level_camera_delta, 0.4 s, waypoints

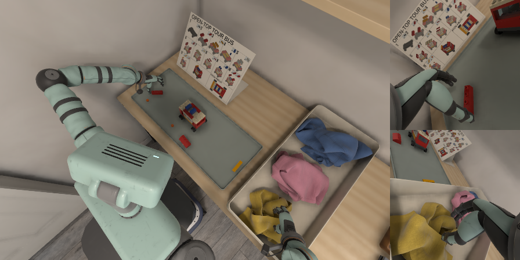R 267 762 -41, 0 100 0, 30 0 95, 38, tips 13 14 105, 20 65 105, 5 65 105. L -256 841 613, 0 100 0, -78 0 -62, 73, tips 13 4 105, 20 -82 105, 6 -82 106. Base. Camera 897, -4 92 39, 100 4 0

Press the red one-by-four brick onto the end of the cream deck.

R500500500500500500499t500499500i500500500m500500500 L500502500500533500499t500500500i500500500m500500500
